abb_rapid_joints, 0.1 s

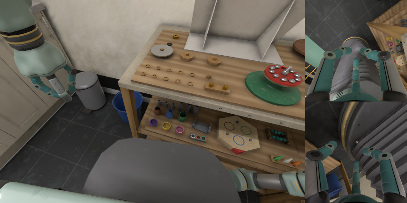R joints 44 49 -117 90 -88 26 78, 200 -226 368, -25 47 -85, -39 75 53, 59, tips 0 -61 149, 23 13 147, -23 13 147. L joints 121 65 -93 129 -108 127 7, 330 300 924, 0 0 -100, 97 -26 0, 25, tips 0 21 146, 18 -10 147, -18 -10 146. Torso joints 177. Base. Head 8 50. Camera 100 11 1209, 63 9 -77, 14 -99 0
T_ROB_R: MoveAbsJ [43.5,49.4,-117.4,90.4,-87.5,26.2,77.5], vmax, fine, tool0;
T_ROB_R: g_MoveTo 59.1;
T_ROB_R: Set_thumb [0.0,-61.0,148.7];
T_ROB_R: Set_index [22.5,12.7,146.6];
T_ROB_R: Set_middle [-22.5,12.7,146.6];
T_ROB_L: MoveAbsJ [121.1,65.3,-92.8,129.4,-108.4,126.6,6.6], vmax, fine, tool0;
T_ROB_L: g_MoveTo 25.2;
T_ROB_L: Set_thumb [0.0,20.6,146.2];
T_ROB_L: Set_index [18.2,-10.1,146.6];
T_ROB_L: Set_middle [-17.6,-10.2,146.3];
Set_torso [177.4];
Set_base [0.0,0.0,0.0];
Set_head [8.0,50.1];

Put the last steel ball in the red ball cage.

T_ROB_R: MoveAbsJ [41.1,47.2,-116.4,87.5,-86.5,24.9,77.3], vmax, fine, tool0;
T_ROB_R: g_MoveTo 59.6;
T_ROB_R: Set_thumb [0.0,-61.5,148.4];
T_ROB_R: Set_index [22.8,12.8,146.7];
T_ROB_R: Set_middle [-22.8,12.8,146.7];
T_ROB_L: g_MoveTo 25.1;
T_ROB_L: Set_thumb [0.0,19.9,146.5];
T_ROB_L: Set_index [18.4,-10.2,146.6];
T_ROB_L: Set_middle [-17.2,-10.8,146.7];
Set_base [-0.1,0.2,0.0];
